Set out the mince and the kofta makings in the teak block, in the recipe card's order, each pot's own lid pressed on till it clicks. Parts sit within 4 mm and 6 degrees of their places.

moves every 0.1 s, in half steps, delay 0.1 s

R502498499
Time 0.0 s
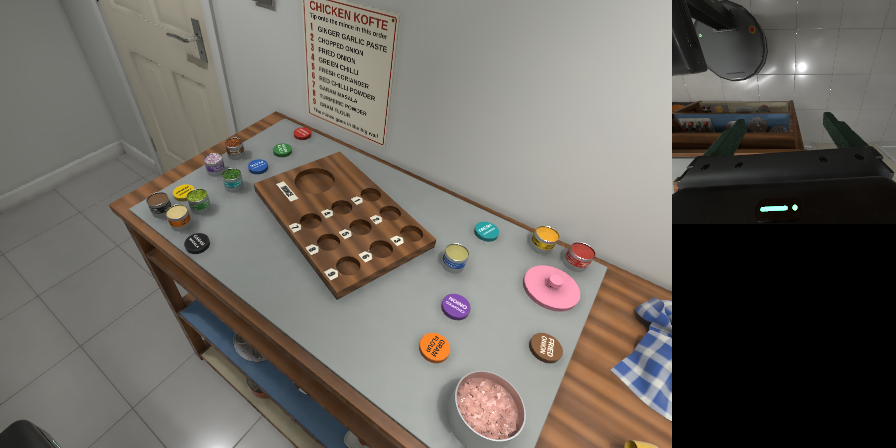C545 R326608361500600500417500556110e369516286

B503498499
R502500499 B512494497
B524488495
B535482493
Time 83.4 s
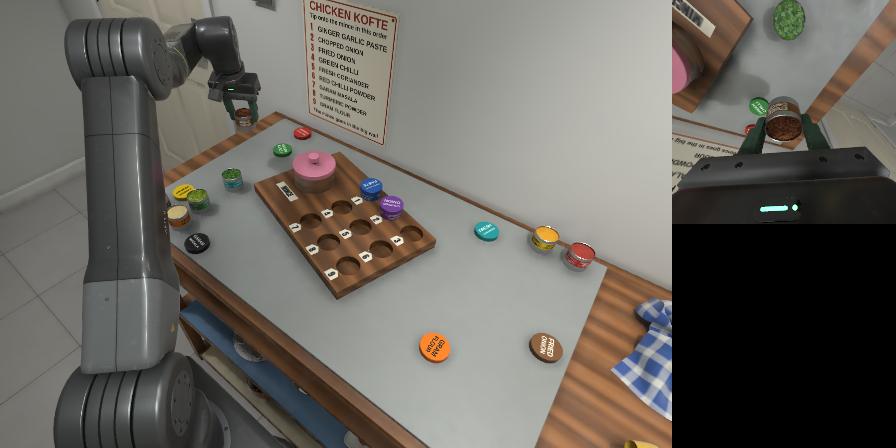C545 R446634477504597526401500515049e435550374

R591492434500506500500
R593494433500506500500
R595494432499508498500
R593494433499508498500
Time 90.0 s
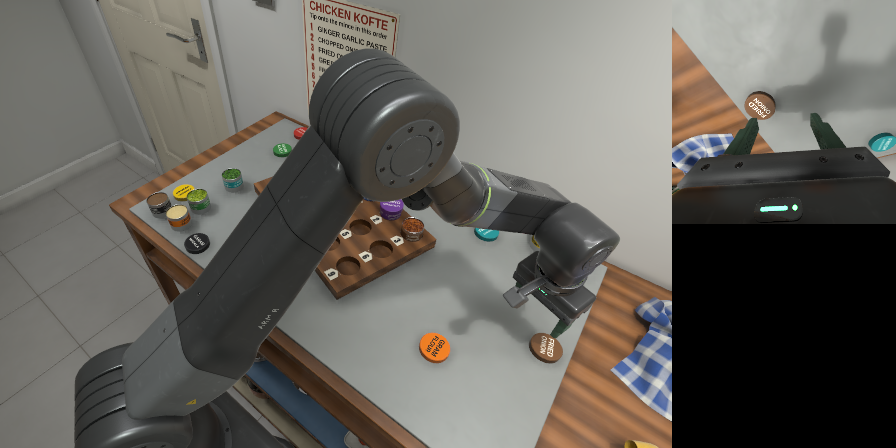C545 R597659343515598509452499587074e514547324

R527522462498512501500
R511512484
R502502495
R497498499
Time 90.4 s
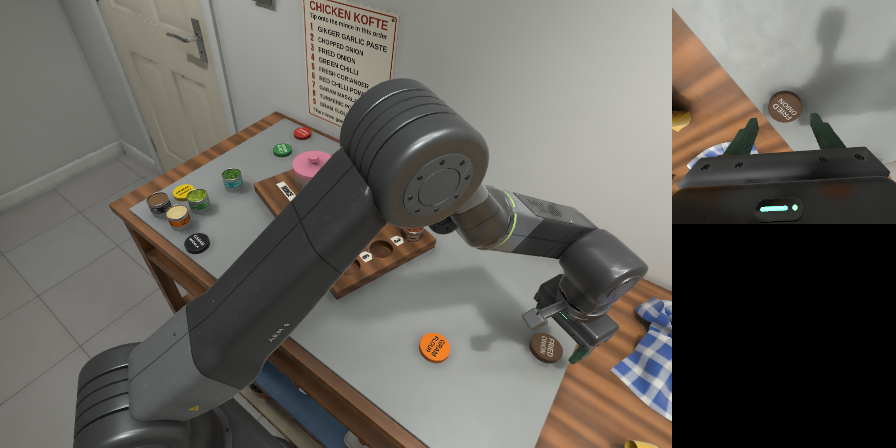C545 R601662338515599508456500590074e517550322

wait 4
R496498502
hold
hold
hold
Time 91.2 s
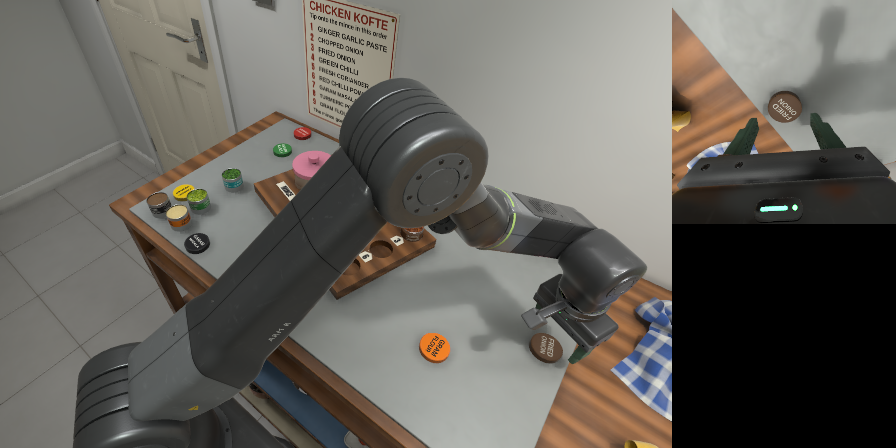C545 R601662338515599508456500590074e517550322

R496514500
R494532501
R494538501
R496532502500500500469
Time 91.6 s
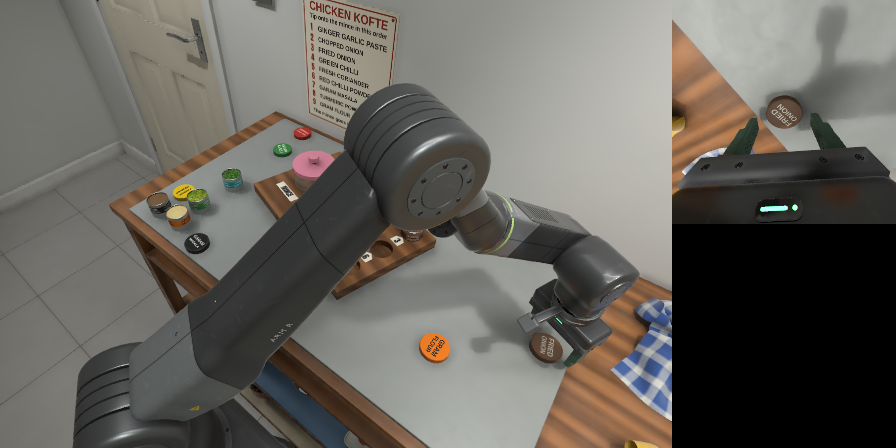C545 R600668339515599507456500590074e519552323

R496520500
R497510499
hold
hold
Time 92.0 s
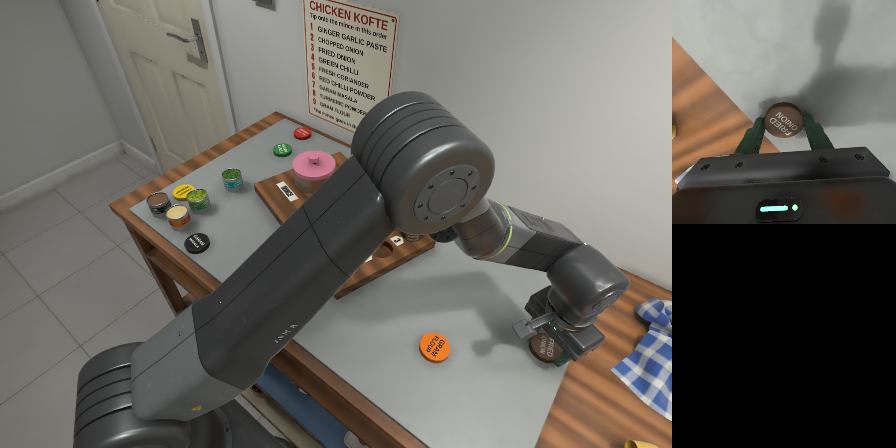C545 R600671339515599507456500590055e520554324

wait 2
R497496499
R497488499
R498476501
R498466501
R498462501
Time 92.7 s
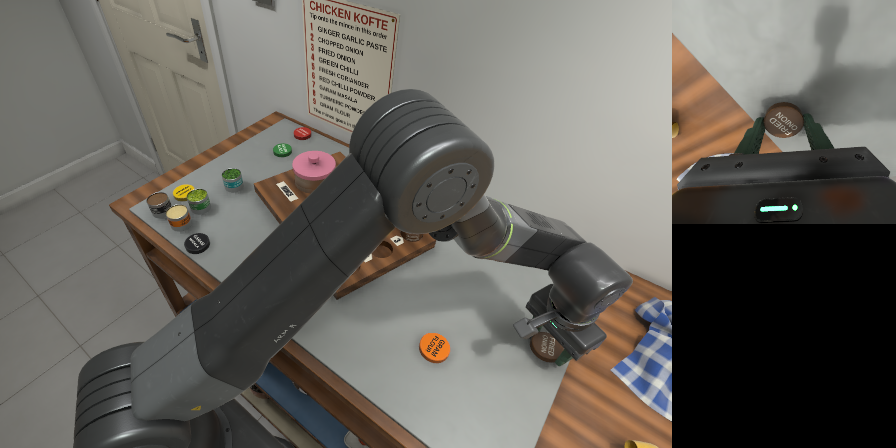C545 R600668339515599508456500590055e519552323

R497464499
R497476499
hold
hold
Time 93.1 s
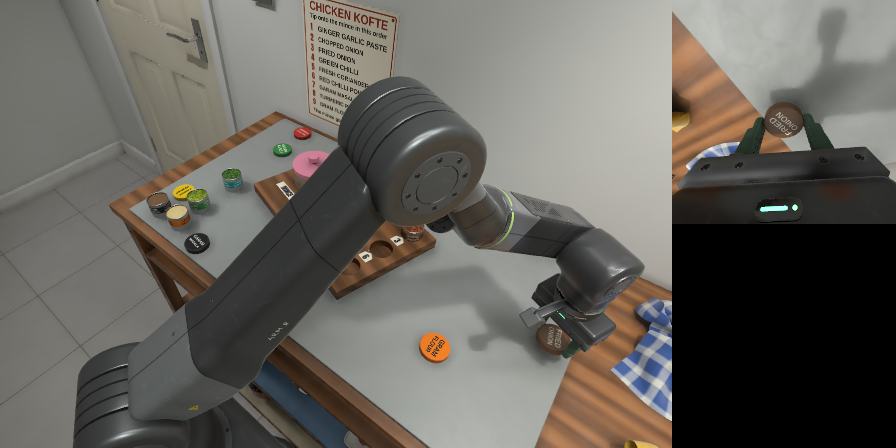C545 R600662339515599508456500590055e517550322

hold
hold
R490484507499498498500
R480468520499494498500
R460462544500486500500
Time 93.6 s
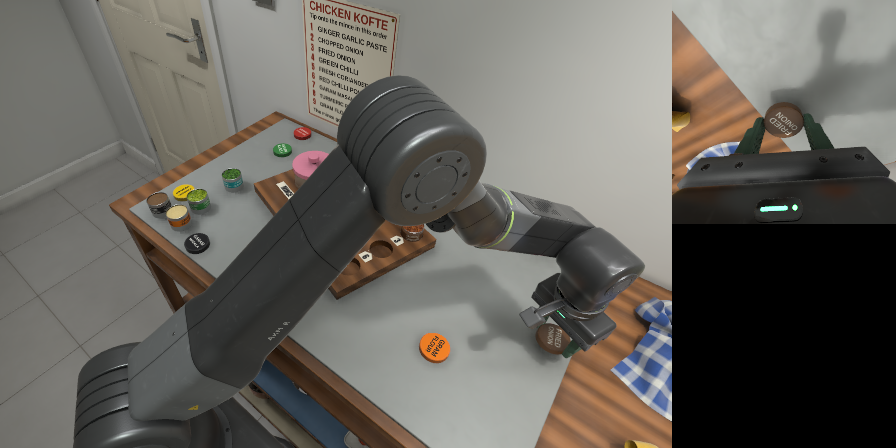C545 R599659340516598507454501589055e515547323

R444466566500480500500
R434474577500476500500
R429480582500474500500
R429486582501474502500
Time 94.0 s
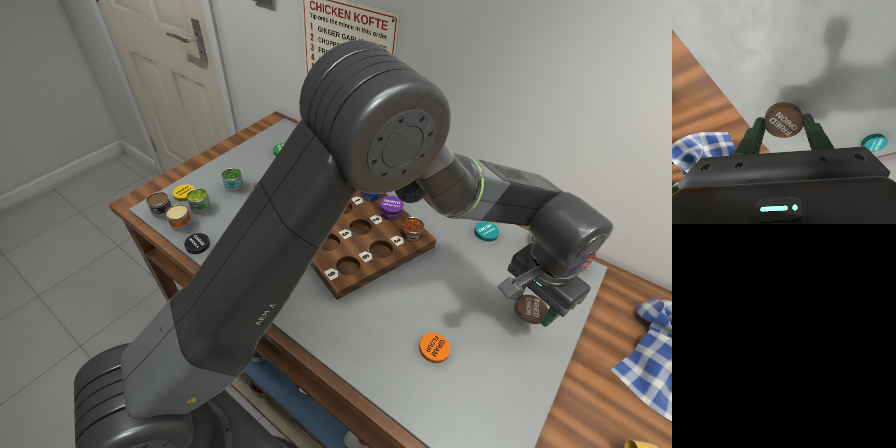C545 R588654354514598509442501582055e505542329

R428488584501474502500
R430488584502474499500
R427490583502474499500
R427490583500474500500
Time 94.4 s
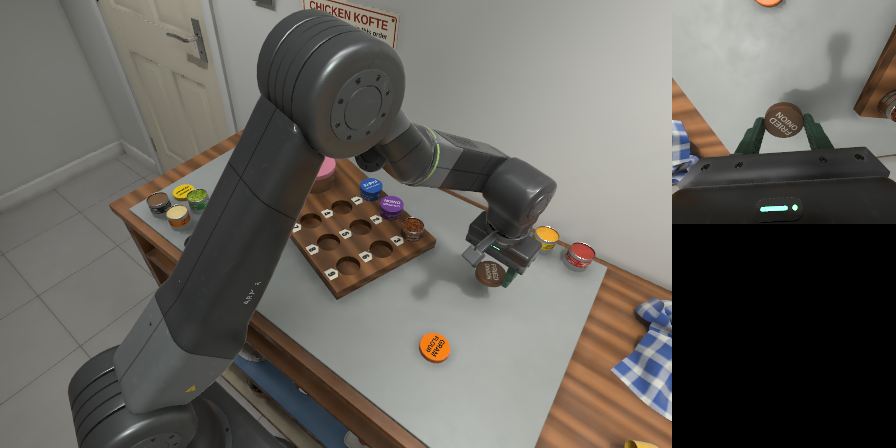C545 R573652372512598512428501569055e497538335

R427492583501474502500
R430492584501474502500
R431492581500474500500
R431496581500474500500
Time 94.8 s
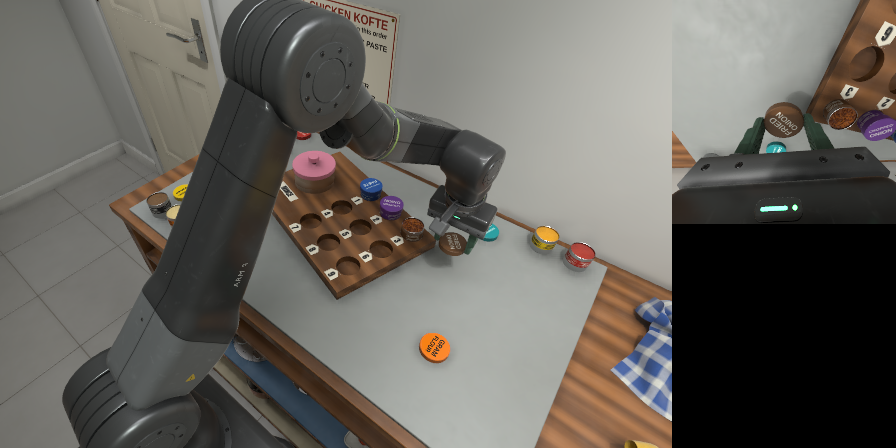C545 R557650392509599514414500552055e489537342

R433500576500476500500
R447506558501482502500
R464508538503488501500
R484506518
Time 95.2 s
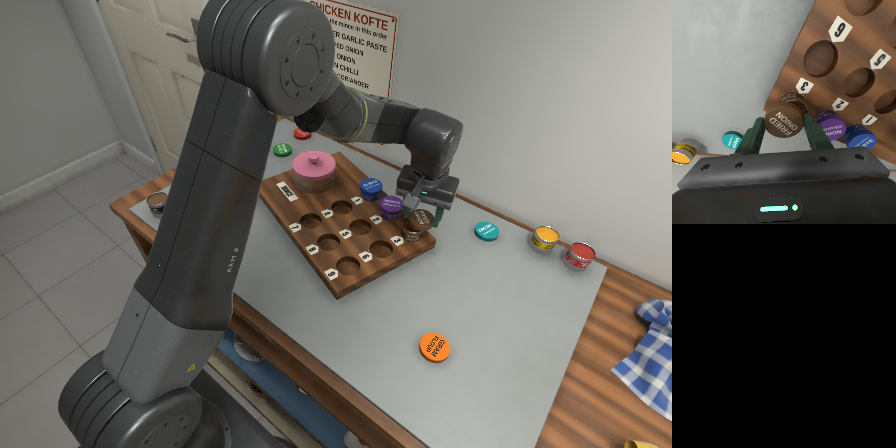C545 R546651405507599515408500540055e484539348

R495500504500498500500
hold
R499498498
hold
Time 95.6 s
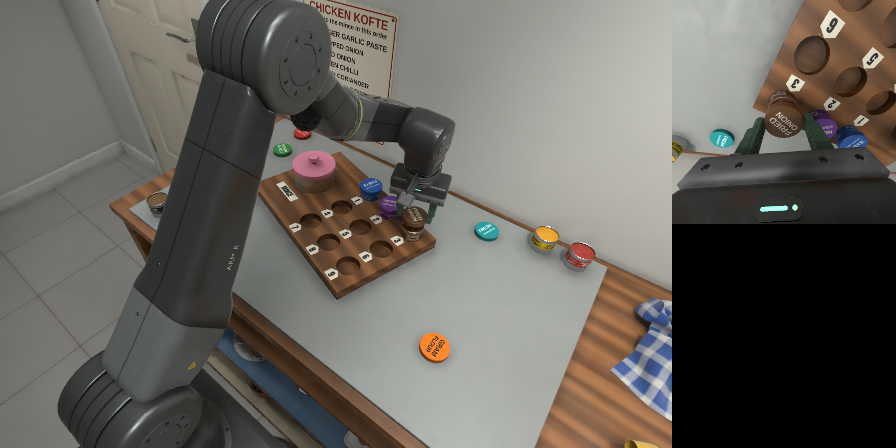C545 R545652406506599516408500538055e484539348

hold
hold
R501500497
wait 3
R499510498
R499524498
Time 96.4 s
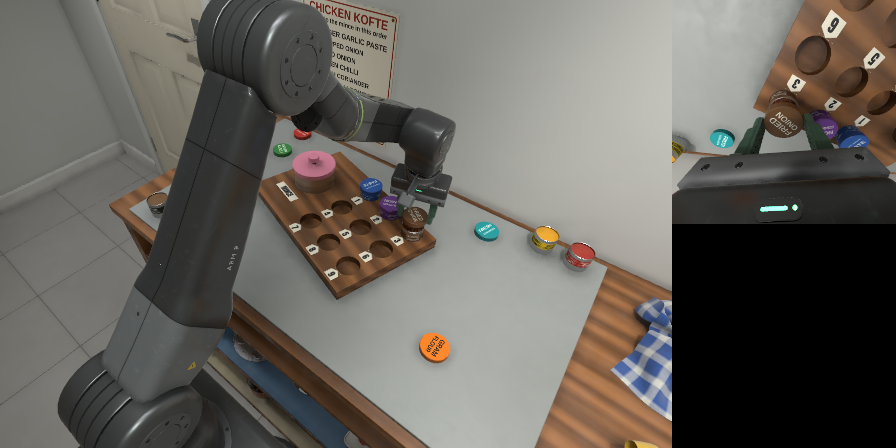C545 R545653406506599516408500538055e484539349

R499528498
R497526499
R497522499
R499520498
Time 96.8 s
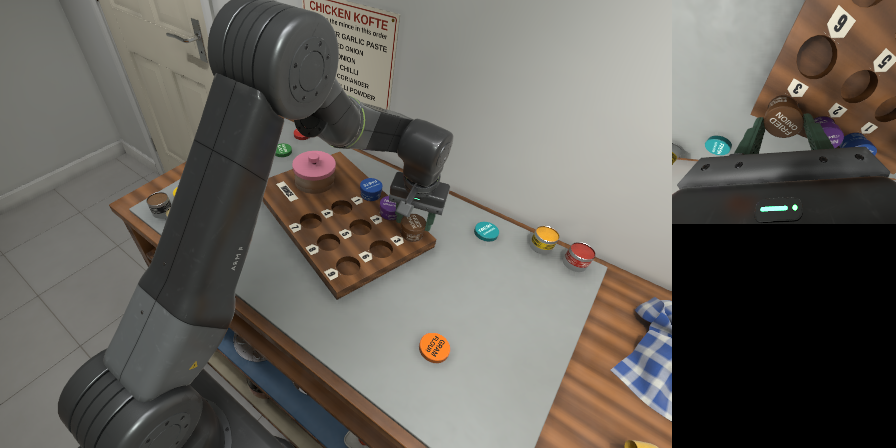C545 R545658406506599516408500538055e486542351

R499514498
R498510496
R499500498500500500500
R498490496
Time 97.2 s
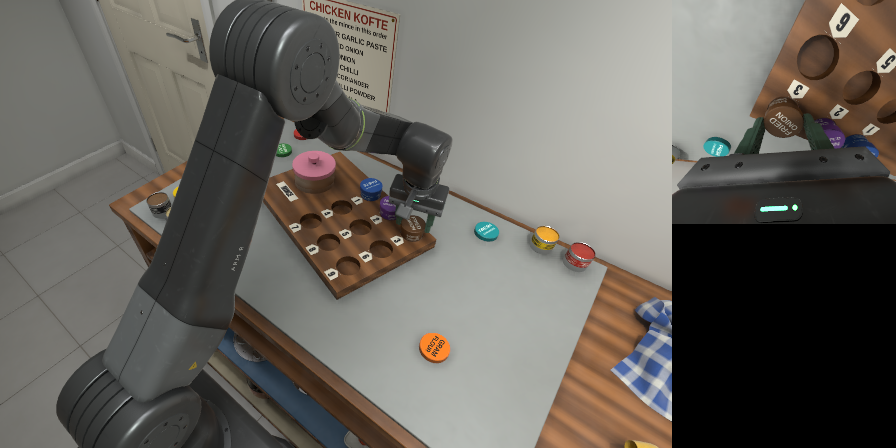C545 R545659406507598516408500538055e486542351

R498488496
hold
R497494499
hold
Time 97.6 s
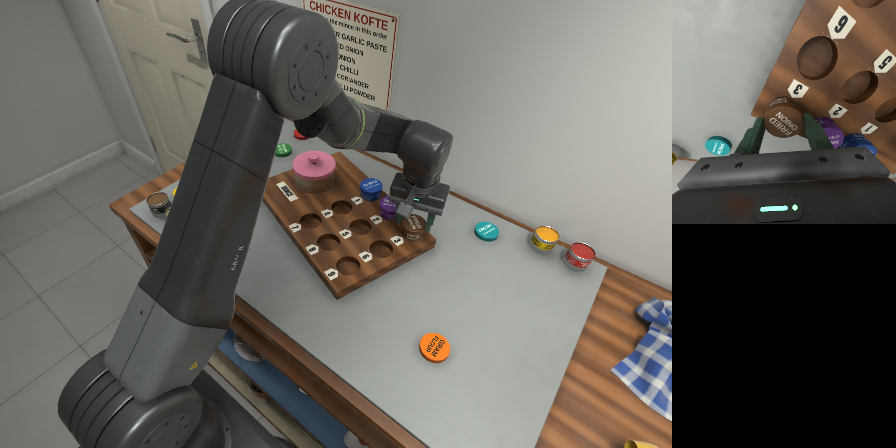C545 R545657406507599516408500538055e486541350

hold
hold
R499504498
R499510498500500500515
R499508498500500500514
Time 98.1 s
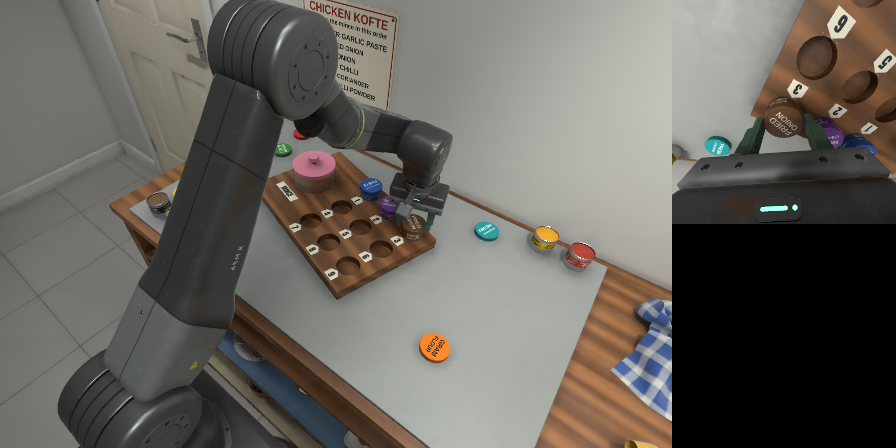C545 R545658406506599516408500538055e486542351

hold
hold
hold
hold
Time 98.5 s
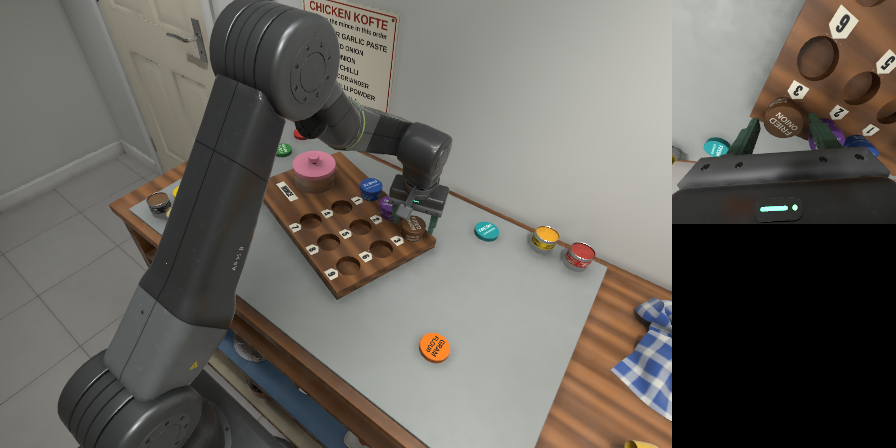C545 R545659406506599516408500538069e486542351

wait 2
R497478499
R492458501
R468444506500496500500
R437448510500494500500
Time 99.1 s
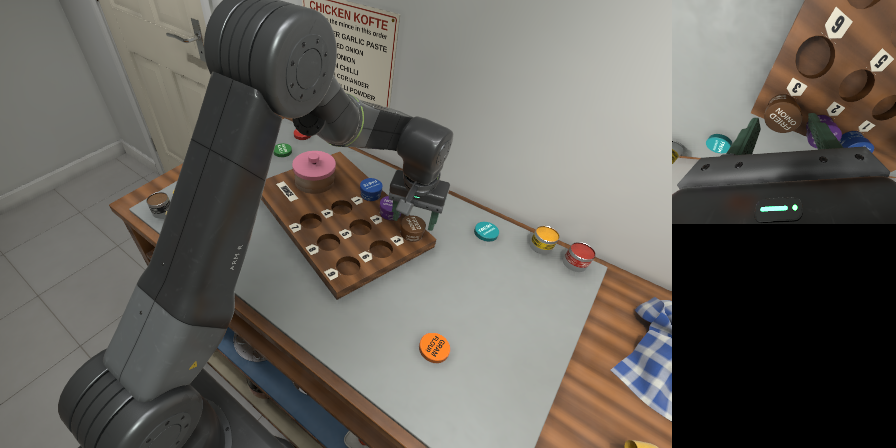C545 R544653406506598516408500538069e483538348

R410466518500492500500
R395488520500490500500
R389500521500490500500
R389502521500490500500
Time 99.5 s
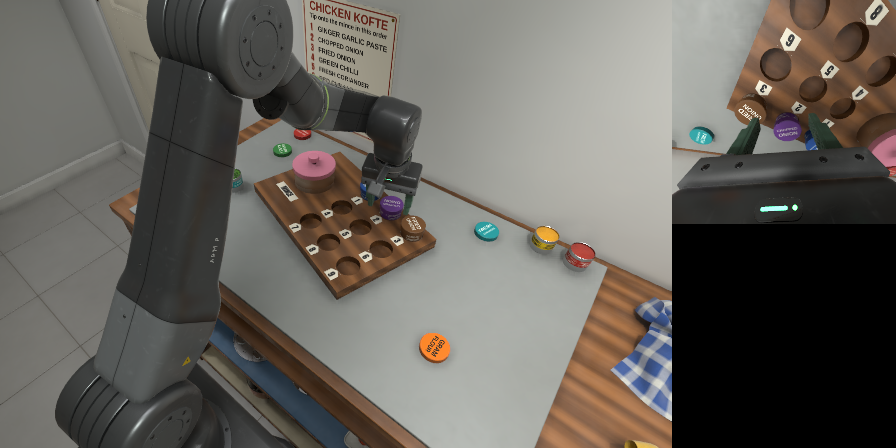C545 R525648410506598516405500532069e471532347

R389502521500490500500
R389504521500490500500
R389502521501490502500
R388502519501490502500
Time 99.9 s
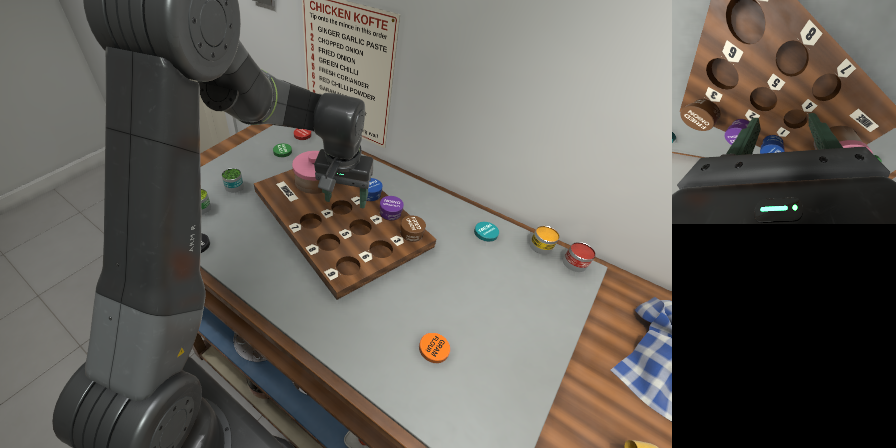C545 R501648416505598517403501525069e459529347

R391500520501490502500
R391500520500490500500
R391502520500490500500
R388502519501490502500
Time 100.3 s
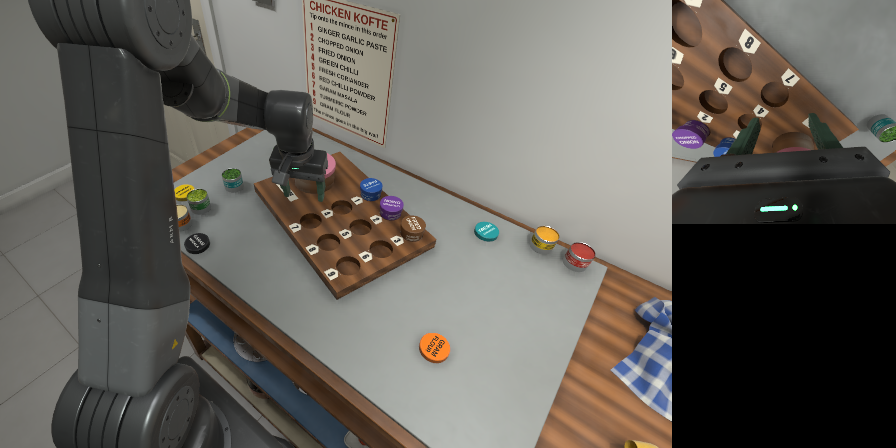C545 R478649420504599517402501518069e448528347

R389502521501490502500
R391502520501490502500
R391502520501490502500
R391500520500490500500
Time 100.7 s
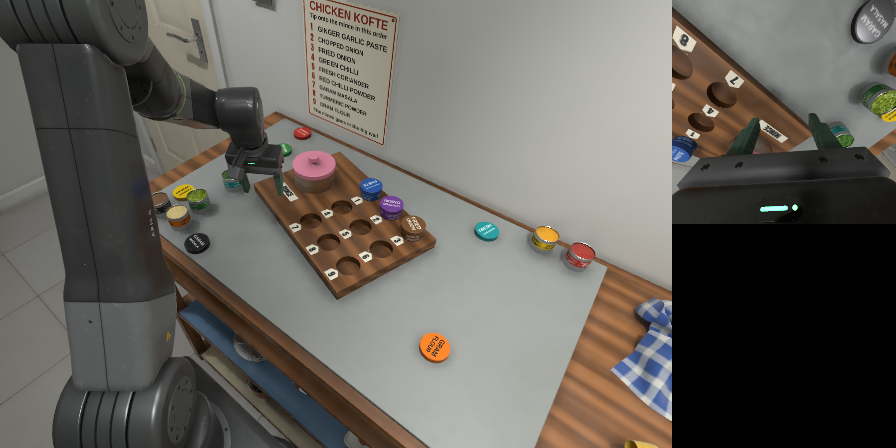C545 R454650425502599517401500511069e438529349

R391500520500490500500
R391502520501490502500
R392504517501490502500
R399504519501490502500
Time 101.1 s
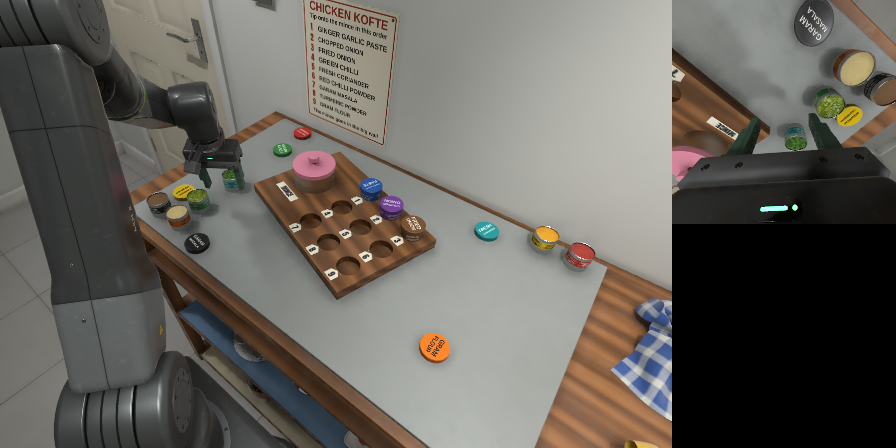C545 R430650430501599517400501504069e427532351

R425512514
R453518508501496502500
R479514503
hold
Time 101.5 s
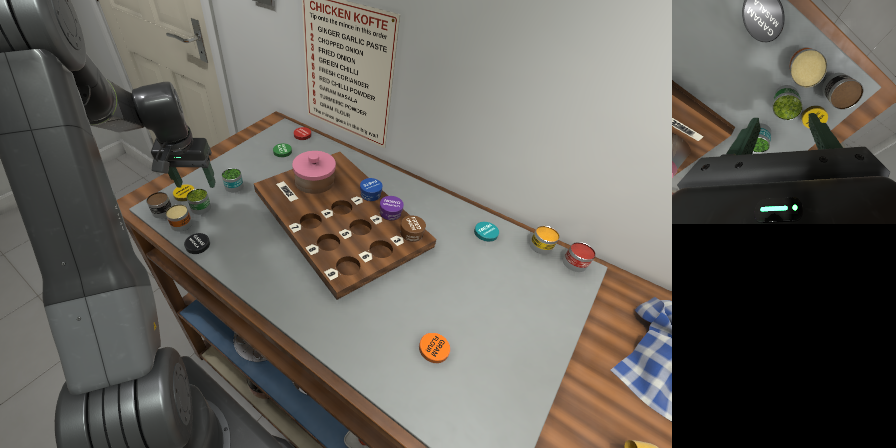C545 R416654433500599517400500499069e422535354

R501498497
hold
hold
hold
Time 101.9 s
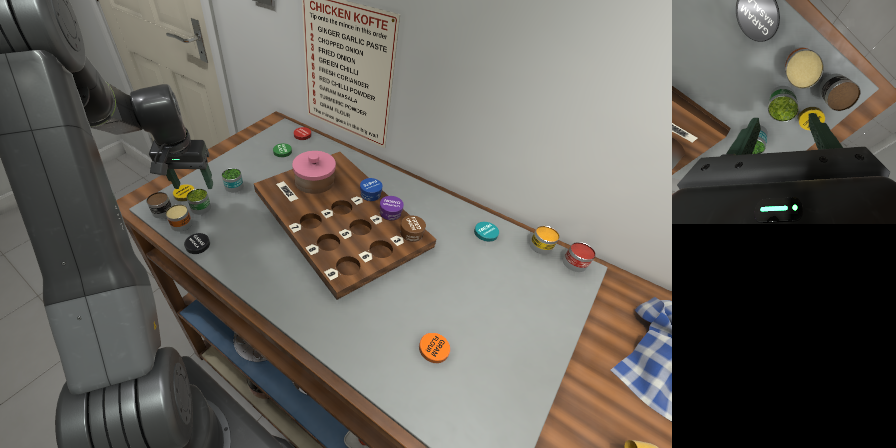C545 R416654433500598517400500499069e422534354

R502498499
R504498498
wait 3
R499510498
R498524496
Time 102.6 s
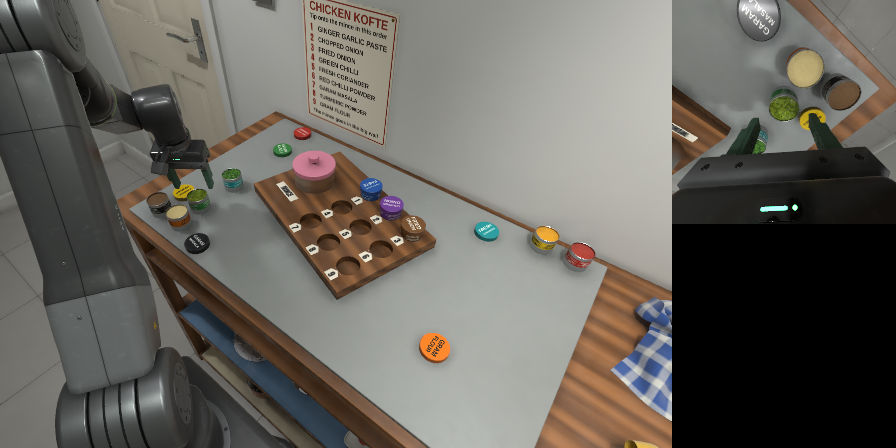C545 R416654433500598518400500499069e422535354

R500538496
R501544497
R501538497
R501528497500500500468
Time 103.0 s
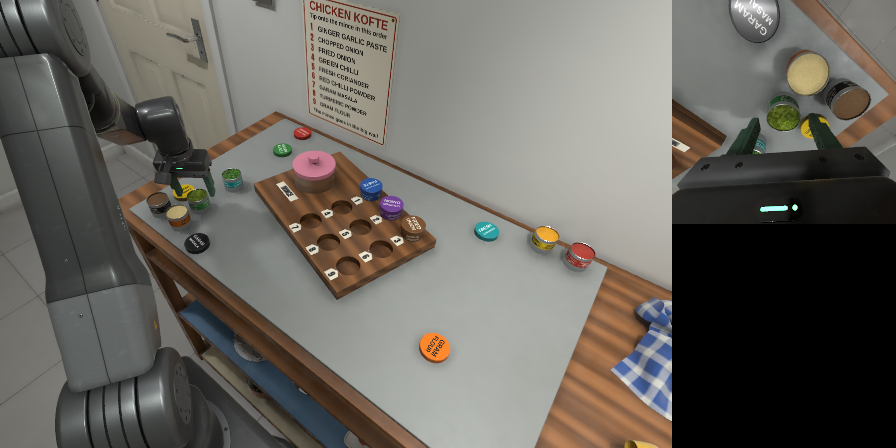C545 R416663433500598517400500499069e420538359

R501516497
R501508497
hold
hold
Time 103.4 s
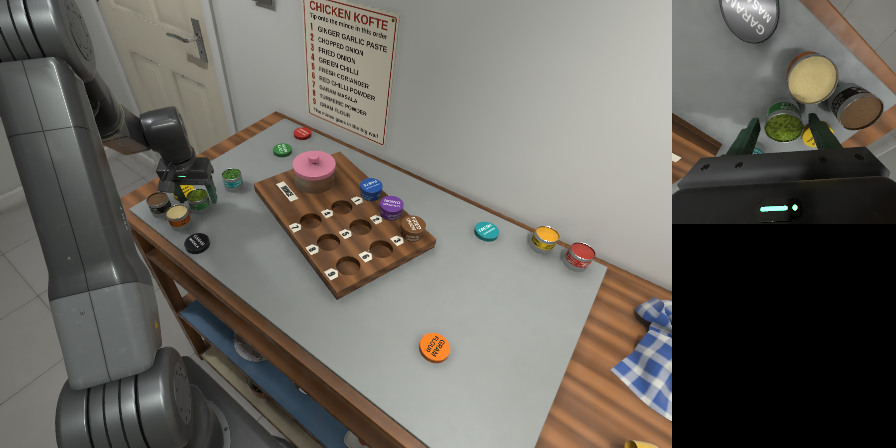C545 R416666433500599517400500499052e420540360

hold
hold
R501492497
R501486497
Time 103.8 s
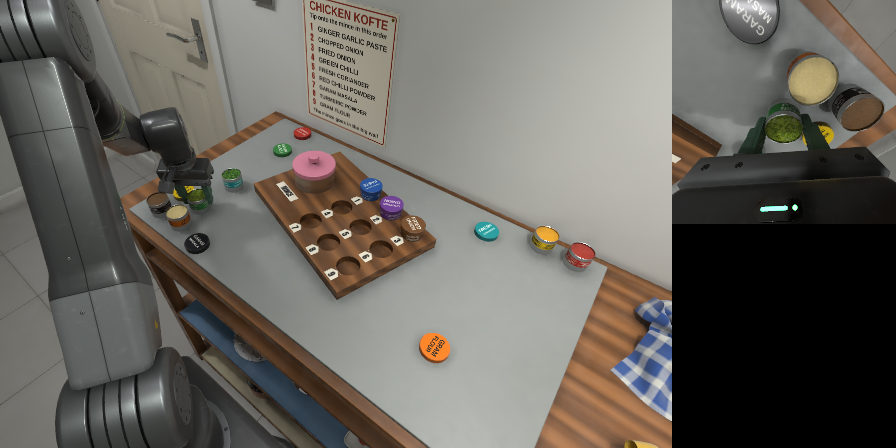C545 R416665433500599517400500499048e420539360

R499470498
R500454500
R501446497
R501452497
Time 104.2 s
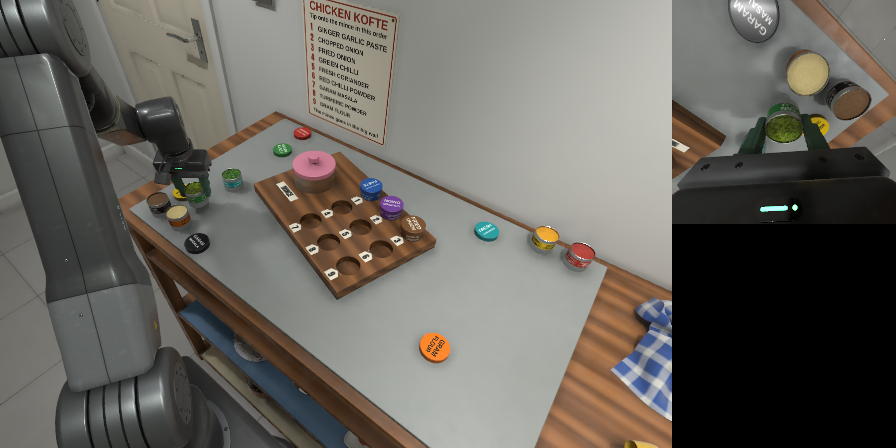C545 R416656433500598517400500499048e421536356

R501468497
hold
hold
hold
